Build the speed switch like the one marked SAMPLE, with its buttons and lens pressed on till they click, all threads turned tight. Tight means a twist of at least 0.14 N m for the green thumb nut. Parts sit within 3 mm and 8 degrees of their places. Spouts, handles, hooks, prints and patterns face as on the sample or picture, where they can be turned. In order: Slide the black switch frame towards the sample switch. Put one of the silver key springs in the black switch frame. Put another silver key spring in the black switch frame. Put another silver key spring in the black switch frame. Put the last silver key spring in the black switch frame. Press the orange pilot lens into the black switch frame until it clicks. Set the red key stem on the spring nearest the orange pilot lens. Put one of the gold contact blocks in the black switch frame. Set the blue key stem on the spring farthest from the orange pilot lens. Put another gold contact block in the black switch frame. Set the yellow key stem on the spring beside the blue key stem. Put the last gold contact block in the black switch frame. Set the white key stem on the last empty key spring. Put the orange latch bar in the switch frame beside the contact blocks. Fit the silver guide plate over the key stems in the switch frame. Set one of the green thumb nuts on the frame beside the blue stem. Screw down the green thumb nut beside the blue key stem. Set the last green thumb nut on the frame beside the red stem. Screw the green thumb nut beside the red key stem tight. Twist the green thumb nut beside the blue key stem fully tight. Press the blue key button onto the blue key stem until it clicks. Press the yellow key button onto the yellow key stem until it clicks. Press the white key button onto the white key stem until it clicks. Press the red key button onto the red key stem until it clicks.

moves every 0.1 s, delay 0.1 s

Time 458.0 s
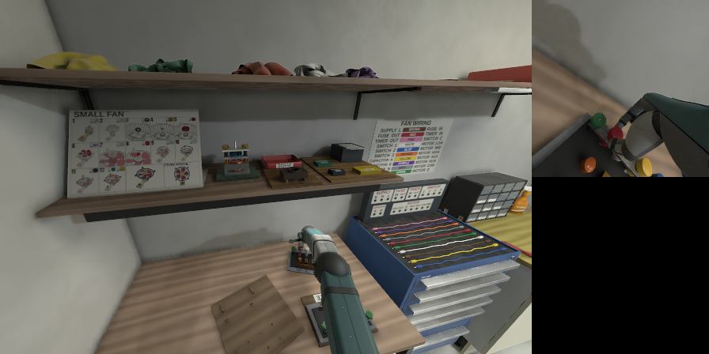C523 R551697452500600500507500600008t514531623i516563625m507545563e547609342

hold
Rt507534484i506465482
hold
hold
Rt504518494i503481493
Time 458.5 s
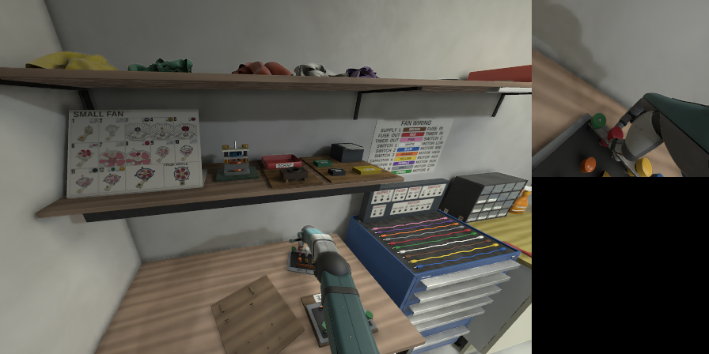C523 R551696452500600500507500600008t513531623i516563625m507545563e547609342

R500499500t499500500i501500500
R500500500t499498500i501502500
R500498499t500496500i501504500
R500490499t501494500i500505500m500499503
R501481499t501497500i499503500m500499505
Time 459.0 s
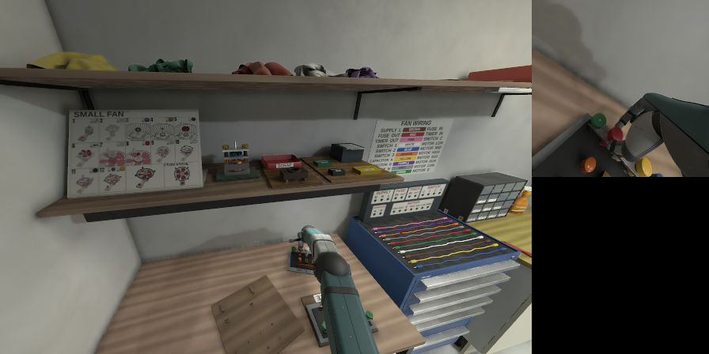C523 R551696452500600500507500600012t513528624i516566625m507545563e547609342

R508474492500499498500t501488500i499513500m500500506
R516473484500498497500i499510500m499500506
R523480477500497495500t501491501m499500506
R528490472499496494500
R530496471499496493500i500501500
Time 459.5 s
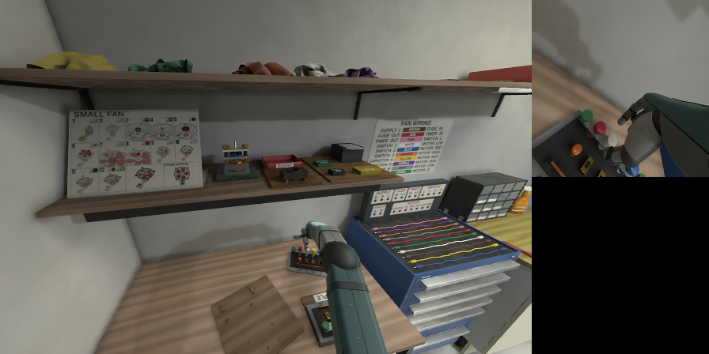C523 R557685446505600501504499600030t514516624i515578625m506544571e549593338

R530496470499496493500m500500501
R530496470499496493500
R529496472500497493500
R523497478500498495500
R515498485499499497500
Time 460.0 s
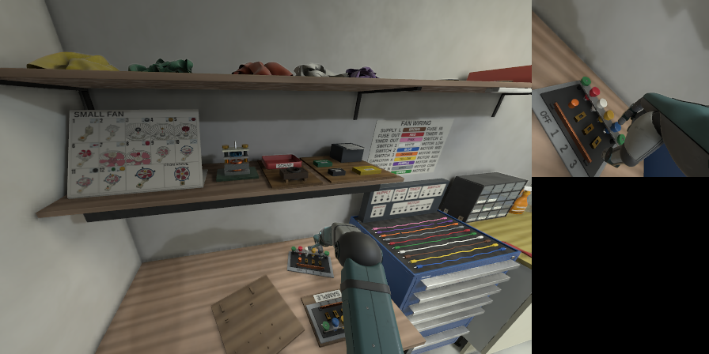C523 R573682430517598501496499600032t515514625i515579625m506543574e555579330

R509499492499499498500
R505500497
hold
hold
hold
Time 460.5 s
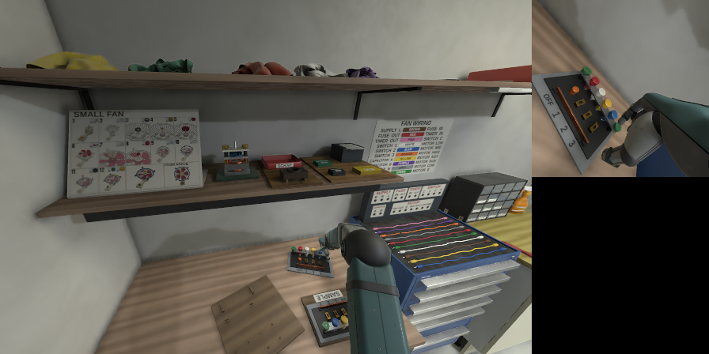C523 R577682426521598501495500600032t515514625i515579625m506543574e556576328

hold
hold
hold
hold
hold
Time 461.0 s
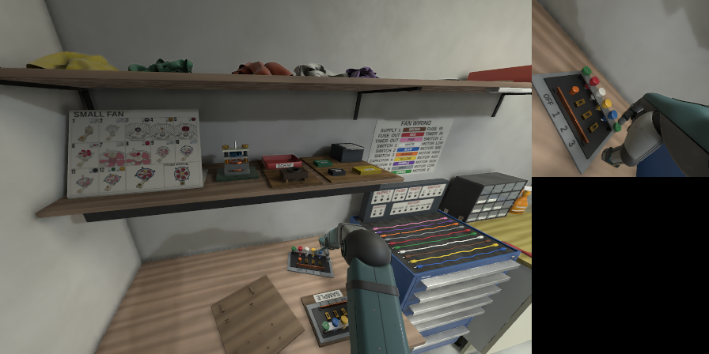C523 R578682426521598501495500600032t515514625i515579625m506543574e556576328

hold
hold
hold
hold
hold
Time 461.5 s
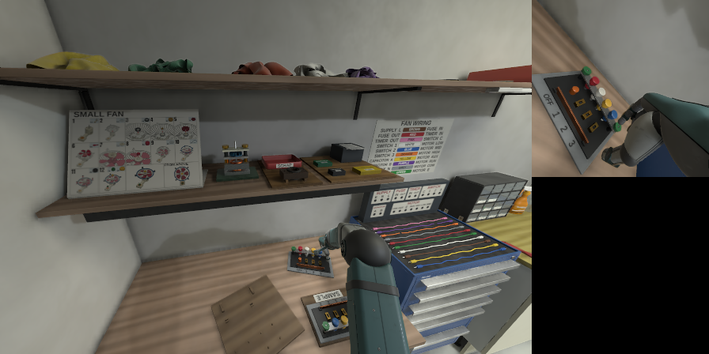C523 R578682426521598501495500600032t515514625i515579625m506543574e556576328

done
